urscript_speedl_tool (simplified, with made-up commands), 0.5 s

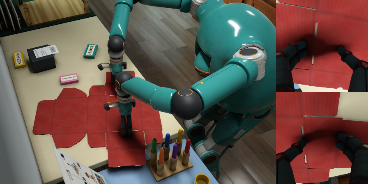R -96 1020 1168, -3 100 1, -17 -1 98, 71, tips 0 -46 145, 12 44 146, -12 40 146. L -50 1019 921, -3 100 -2, -19 1 98, 72, tips 0 45 146, 12 -44 147, -12 -44 146. Base. Camera 1039, 0 67 74, 100 -1 0

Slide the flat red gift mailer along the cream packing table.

right: speedl(in_tool([0.012, 0.024, -0.029, 0.00, 0.02, -0.06]), a=5)
right: rq_move(156)
right: set_thumb([0.000, 0.023, -0.031])
right: set_index([0.000, -0.026, -0.032])
right: set_middle([0.000, -0.031, -0.033])
left: speedl(in_tool([-0.002, 0.018, -0.031, -0.01, 0.00, -0.04]), a=5)
left: rq_move(150)
left: set_thumb([0.000, -0.029, -0.026])
left: set_index([0.000, 0.025, -0.032])
left: set_middle([0.000, 0.022, -0.032])
set_base([0.000, 0.000, 0.000])
